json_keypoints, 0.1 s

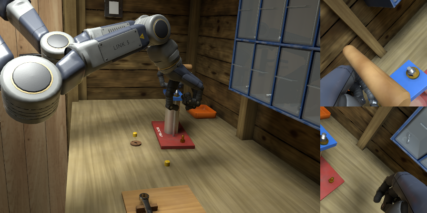R 618 -94 154, -3 3 -100, 97 25 -3, 10, tips 17 29 107, 17 65 108, 6 43 74, -10 40 66, -21 39 59. L 642 159 159, 0 0 -100, -99 12 0, 2, tips 18 -34 106, 18 -57 108, 7 -44 69, -10 -41 62, -22 -40 56. Base. Camera 429 -817 377, 17 95 -27, 99 -16 5
{"right": {"points": [622.4, -97.3, 273.5, 604.0, -97.8, 154.0, 633.0, -90.3, 153.2], "thumb": [17.3, 29.1, 106.7], "index": [17.4, 65.1, 108.3], "middle": [6.4, 43.1, 73.8], "ring": [-9.8, 40.1, 66.2], "little": [-21.4, 38.8, 59.4]}, "left": {"points": [642.7, 159.0, 279.0, 631.3, 160.7, 159.0, 653.0, 158.1, 158.9], "thumb": [18.3, -33.7, 105.9], "index": [18.3, -57.4, 108.3], "middle": [6.6, -43.7, 69.2], "ring": [-10.0, -40.6, 61.6], "little": [-21.5, -39.7, 55.7]}, "base": [0.0, 0.0, 0.000]}

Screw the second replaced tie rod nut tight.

{"right": {"points": [622.8, -97.6, 273.2, 604.4, -98.0, 153.7, 633.1, -90.5, 153.0], "thumb": [17.3, 28.9, 106.7], "index": [17.0, 65.1, 108.2], "middle": [6.4, 43.3, 73.4], "little": [-21.3, 38.8, 59.5]}, "left": {"points": [642.8, 158.7, 278.2, 632.4, 160.9, 158.3, 652.1, 157.4, 158.2], "thumb": [18.3, -34.2, 105.4], "index": [18.9, -56.4, 107.8], "middle": [6.5, -43.6, 69.8], "ring": [-10.1, -40.7, 61.4], "little": [-20.9, -39.7, 55.8]}}
